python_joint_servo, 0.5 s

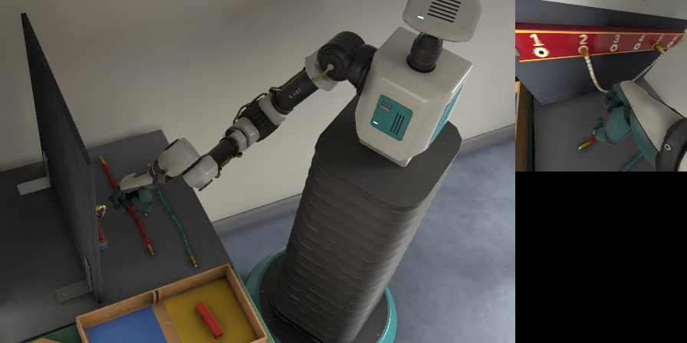R joints 8 28 99 0 -76 83, 493 -448 138, 36 17 -92, 33 -94 -5, 14, tips 17 26 106, 17 68 108, 6 43 74, -10 40 66, -21 39 60. Torso joints 392. Base. Camera 1317 264 1681, -58 -27 -77, -56 82 13
arm.servo_j([0.141, 0.490, 1.721, 0.005, -1.332, 1.452])
arm.gripper.move(0.014)
arm.move_thumb(0.017, 0.026, 0.106)
arm.move_index(0.017, 0.068, 0.108)
arm.move_middle(0.006, 0.043, 0.074)
arm.move_ring(-0.010, 0.040, 0.066)
arm.move_little(-0.021, 0.039, 0.060)
torso.move(0.392)
base.move(0.000, 0.000, 0.000)

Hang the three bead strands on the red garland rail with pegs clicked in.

arm.servo_j([-0.096, 0.668, 1.695, 0.445, -0.864, 0.976])
arm.gripper.move(0.015)
arm.move_thumb(0.017, 0.026, 0.107)
arm.move_index(0.017, 0.069, 0.108)
arm.move_middle(0.006, 0.044, 0.074)
arm.move_ring(-0.010, 0.040, 0.065)
arm.move_little(-0.021, 0.039, 0.059)
